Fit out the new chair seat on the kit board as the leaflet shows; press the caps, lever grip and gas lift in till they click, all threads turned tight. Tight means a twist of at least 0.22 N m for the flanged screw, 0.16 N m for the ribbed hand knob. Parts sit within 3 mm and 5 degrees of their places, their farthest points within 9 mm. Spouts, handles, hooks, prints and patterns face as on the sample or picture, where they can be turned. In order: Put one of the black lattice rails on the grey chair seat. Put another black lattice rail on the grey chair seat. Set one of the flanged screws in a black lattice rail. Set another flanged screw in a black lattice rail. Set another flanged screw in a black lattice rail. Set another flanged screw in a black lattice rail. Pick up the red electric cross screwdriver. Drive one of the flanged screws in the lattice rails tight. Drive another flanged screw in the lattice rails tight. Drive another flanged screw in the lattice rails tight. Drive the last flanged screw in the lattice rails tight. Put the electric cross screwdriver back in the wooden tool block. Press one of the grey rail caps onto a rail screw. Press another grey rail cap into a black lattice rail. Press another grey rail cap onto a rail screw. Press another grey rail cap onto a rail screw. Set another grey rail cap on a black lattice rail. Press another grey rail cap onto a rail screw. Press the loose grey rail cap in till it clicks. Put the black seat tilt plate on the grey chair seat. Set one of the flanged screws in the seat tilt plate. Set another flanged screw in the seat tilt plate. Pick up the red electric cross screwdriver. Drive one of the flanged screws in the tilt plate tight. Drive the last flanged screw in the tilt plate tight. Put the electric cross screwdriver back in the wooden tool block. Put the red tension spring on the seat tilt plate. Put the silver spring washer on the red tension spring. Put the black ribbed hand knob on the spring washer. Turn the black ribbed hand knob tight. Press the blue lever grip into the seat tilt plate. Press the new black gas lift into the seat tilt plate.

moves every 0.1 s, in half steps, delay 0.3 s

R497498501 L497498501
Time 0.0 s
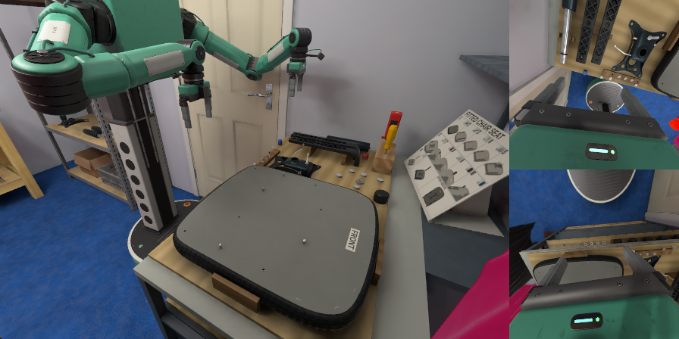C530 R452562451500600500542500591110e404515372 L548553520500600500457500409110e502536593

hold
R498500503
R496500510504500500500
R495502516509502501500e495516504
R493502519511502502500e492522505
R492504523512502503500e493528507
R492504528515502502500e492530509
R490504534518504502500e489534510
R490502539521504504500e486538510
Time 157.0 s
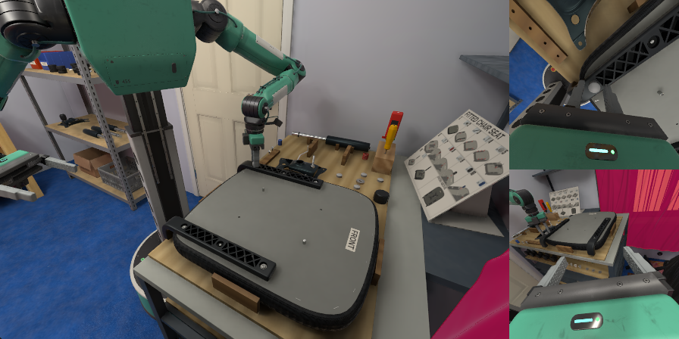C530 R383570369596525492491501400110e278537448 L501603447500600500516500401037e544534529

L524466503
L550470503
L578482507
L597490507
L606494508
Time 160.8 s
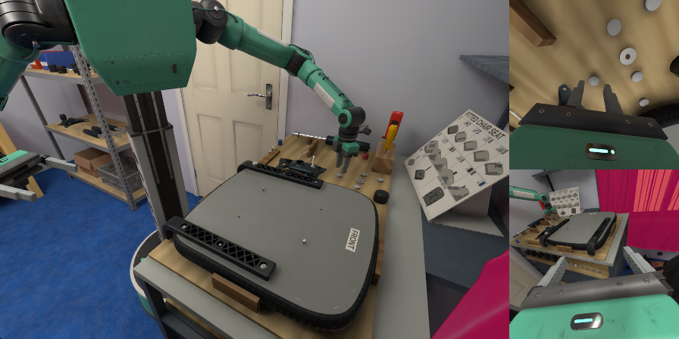C530 R383570369596525492491501400110e278537448 L587616453499600500516500401037e549523529

hold
hold
L497498501
hold
L497498501500500500463
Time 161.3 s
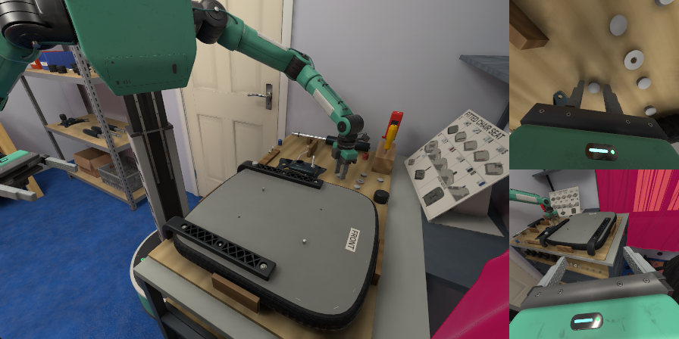C530 R383570369596525492491501400110e278537448 L587623453499600500516500401037e548527527

hold
hold
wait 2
L497490501
L496480500
L486466496e506478509
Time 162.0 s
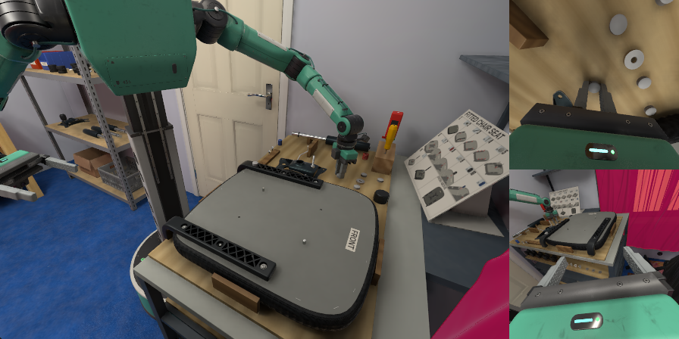C530 R383570369596525492491501400110e278537448 L587623453499600500516500401021e548527527

L470458491
L449456484
L427460477
L416462473
L411464472
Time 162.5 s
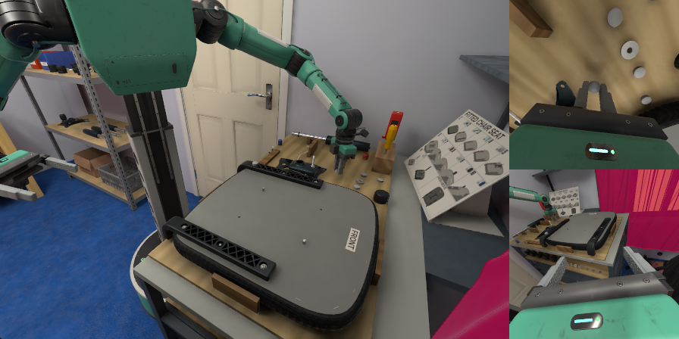C530 R383570369596525492491501400110e278537448 L583616451499600500516500401021e549523529

L409462471
L409462471
L411464469
L411464469
L409464471e503510481
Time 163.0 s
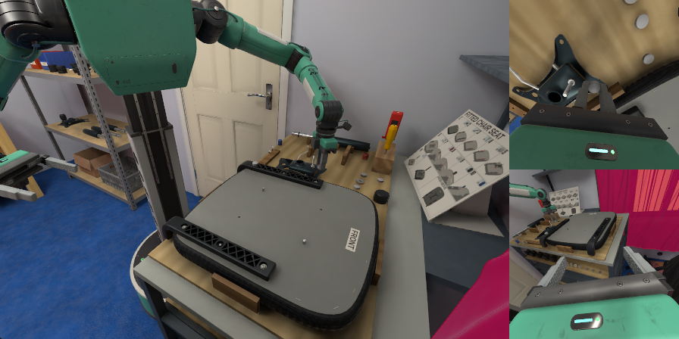C530 R383570369596525492491501400110e278537448 L561606444500600500516500401021e549520532

L411464472
L416468473500498500500
L421474476
L439492480
L458510488
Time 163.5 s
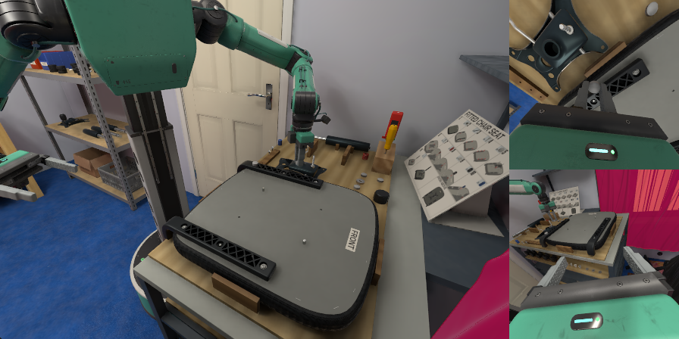C530 R383570369596525492491501400110e278537448 L538597436500600500516500401021e550523528

L479522496
L493524500
hold
L499504502
hold
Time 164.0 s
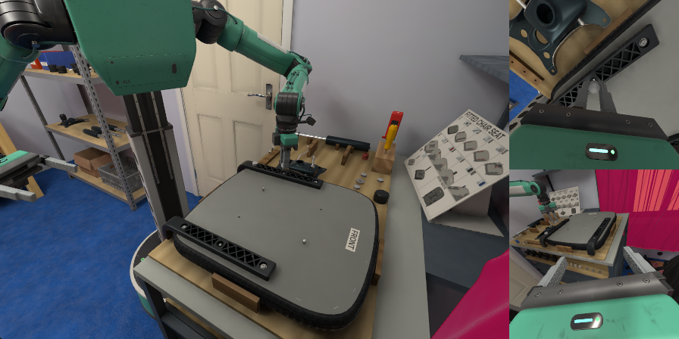C530 R383570369596525492491501400110e278537448 L526598432500600500517500401021e548530522

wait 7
L501500503
hold
L499498502
hold
hold
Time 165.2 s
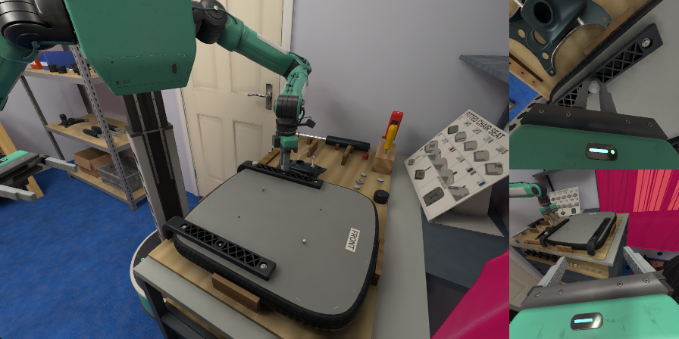C530 R383570369596525492491501400110e278537448 L527599432500600500517500401021e548530522

hold
L497508501
L497518498
L497522501
L499522502
L499522502
L499522502
L500522500
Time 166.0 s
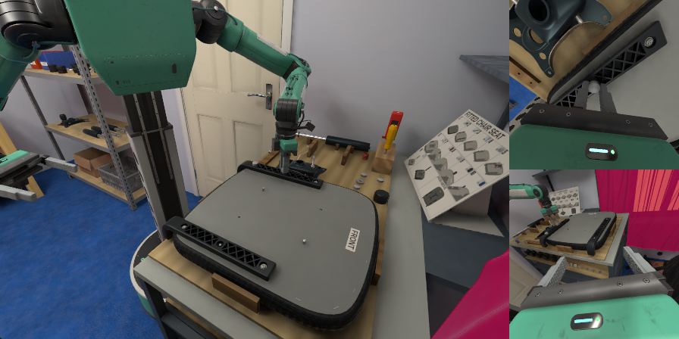C530 R383570369596525492491501400110e278537448 L526602432500600500517500401021e547532521

hold
hold
hold
L499516502
L499510502
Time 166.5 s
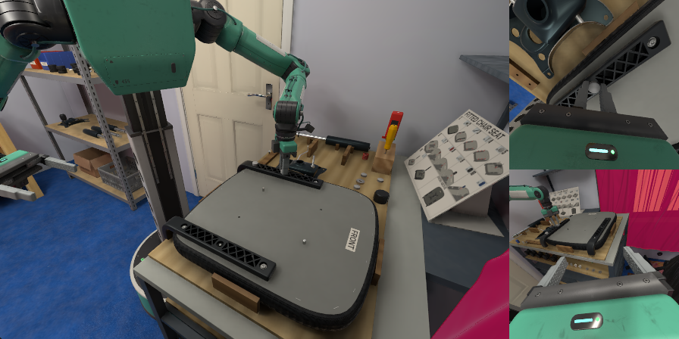C530 R383570369596525492491501400110e278537448 L526604432500600500517500401021e547533521

L499506502
L499500502
L499498502
L499496502
hold
hold
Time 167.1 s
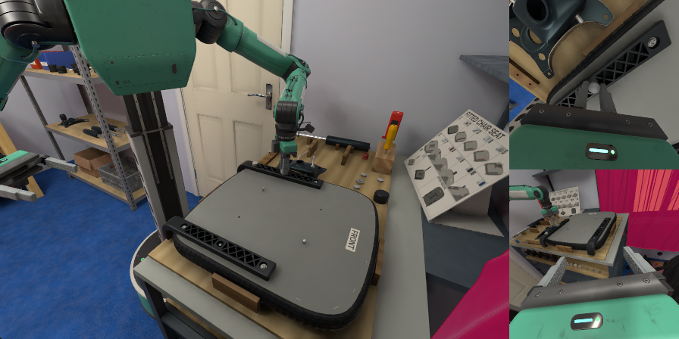C530 R383570369596525492491501400110e278537448 L526604432500600500517500401021e547532521

L499496502500500500516
hold
hold
hold
L497494501
L497482501
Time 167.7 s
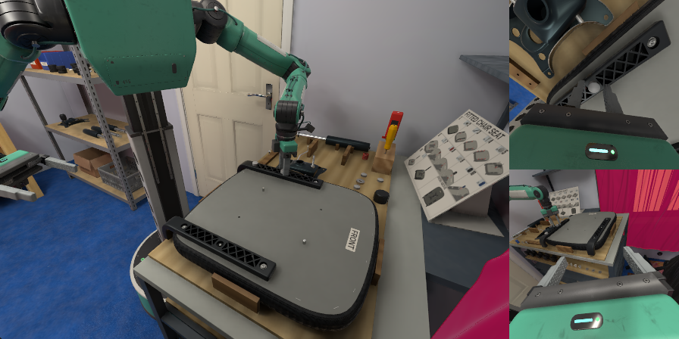C530 R383570369596525492491501400110e278537448 L526603432500600500517500401037e547532522

L507472500
L522470502e511476505
L547478501
L571494500
L589506502
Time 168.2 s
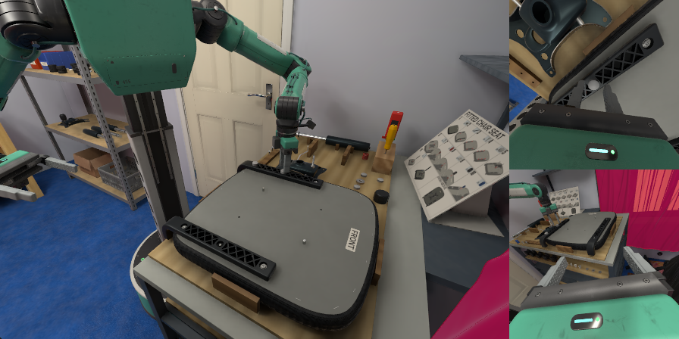C530 R383570369596525492491501400110e278537448 L527599432500600500517500401037e548531522

L596512502
L602512500498502499500
L603514501
L603512501
L602512500
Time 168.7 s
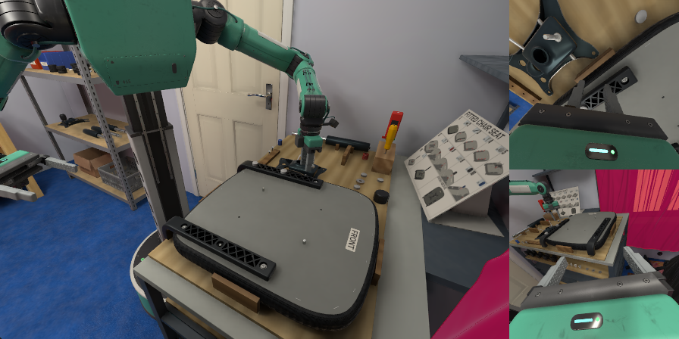C530 R383570369596525492491501400110e278537448 L546599432499600500517500401037e550526523

L600512499
L602514500
L599512501e506502464
L593514502
L580518501
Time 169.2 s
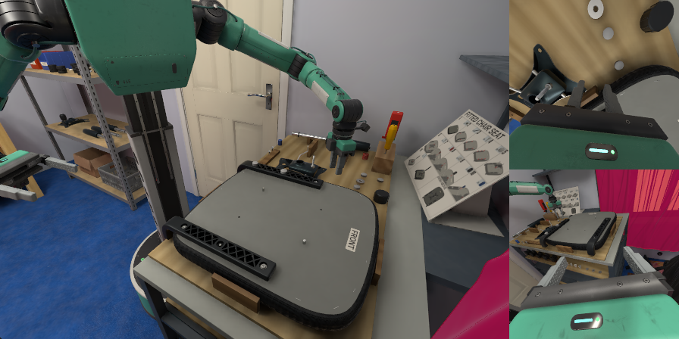C530 R383570369596525492491501400110e278537448 L576604432499600500516500401037e551526520

L557530500
L532532501
L512530500
L502520501
L496510500
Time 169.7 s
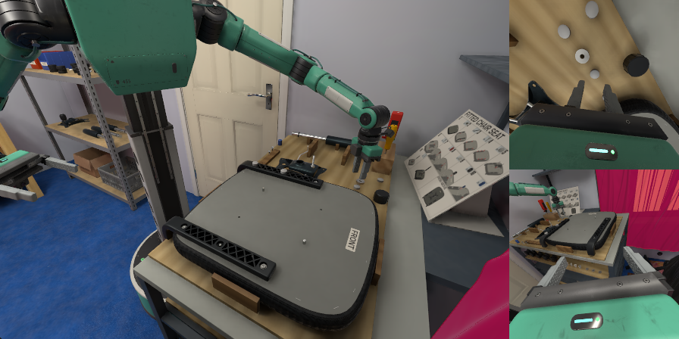C530 R383570369596525492491501400110e278537449 L596610432499600499516500401037e551528510

hold
hold
hold
hold
hold
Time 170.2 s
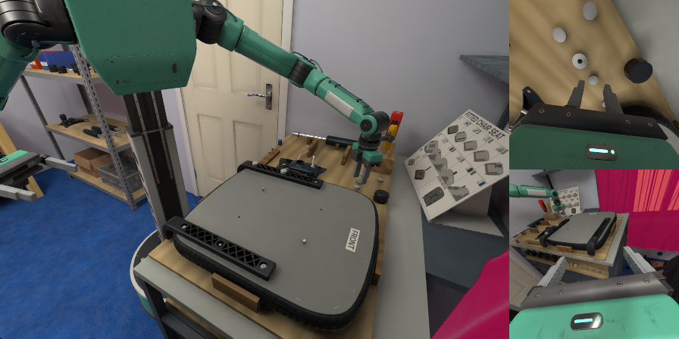C530 R383570369596525492491501400110e278537449 L597614432500600499516499401037e551530508

hold
L498510503
L498522503
L498530503
L499530502
L497526501
L497518501
L499508502
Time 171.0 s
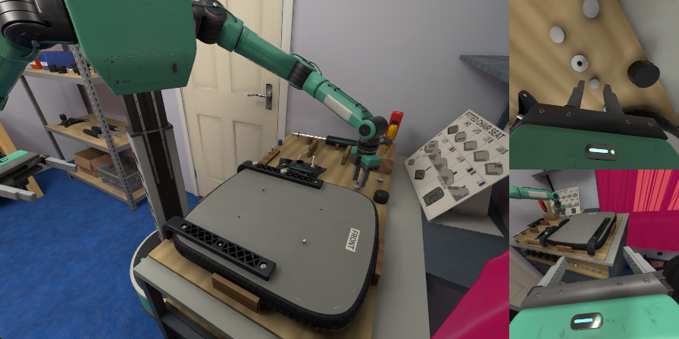C530 R383570369596525492491501400110e278537449 L597619432499600499516500401037e550532507

hold
hold
hold
L498498499500500500463
hold
hold
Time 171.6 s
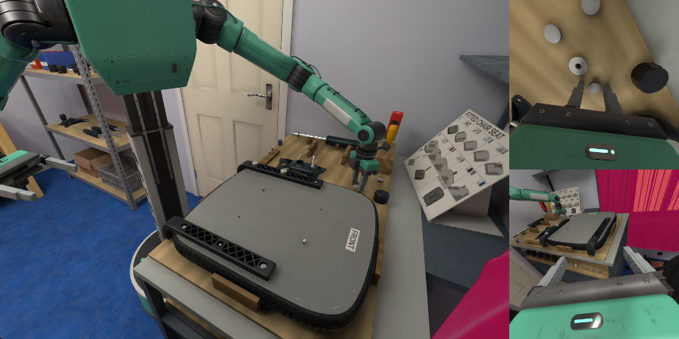C530 R383570369596525492491501400110e278537449 L597623432499600499516499401037e549534505

hold
L499494502
L499486502
L491470499
L475450494
L455440486
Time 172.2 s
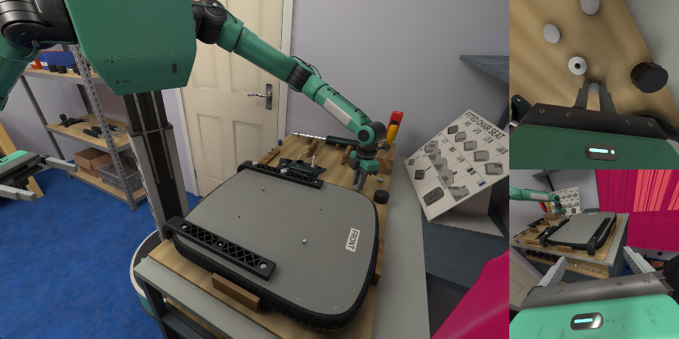C530 R383570369596525492491501400110e278537449 L597622432499600499516500401020e549534505

L431442478e509476527
L416448473
L409452471
L406452469
L408454470
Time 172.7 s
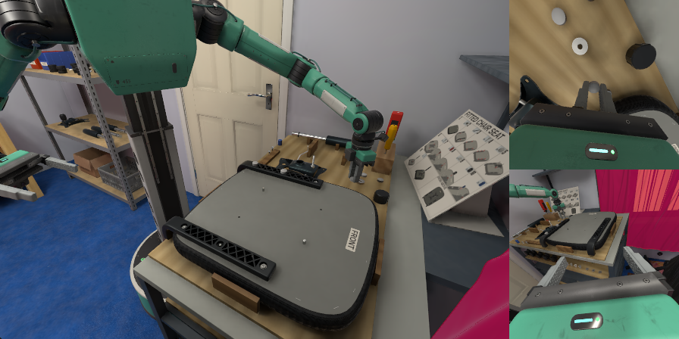C530 R383570369596525492491501400110e278537449 L589611429500600499516499401020e551530511

L408454470
L409456471
L423472475
L444494481e498508480
L466514490502500501500
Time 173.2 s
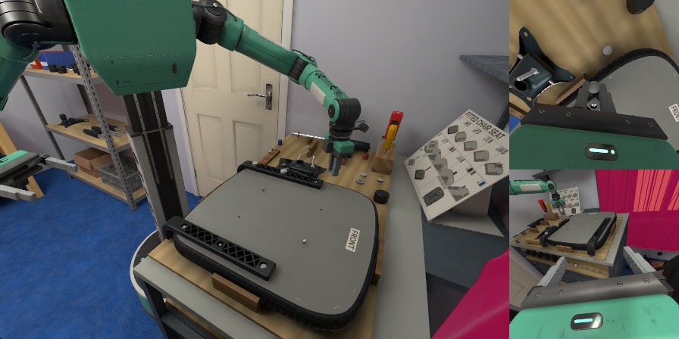C530 R383570369596525492491501400110e278537449 L565599421500600500516499401020e551528513

L486522496
L496520502
L499508502
hold
hold
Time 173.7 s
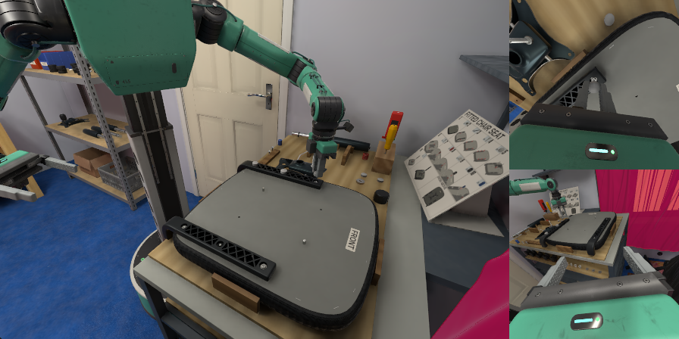C530 R383570369596525492491501400110e278537449 L552598417500600500516500401020e550531509

hold
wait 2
L499508502
L499518502
L499522502
L499522502
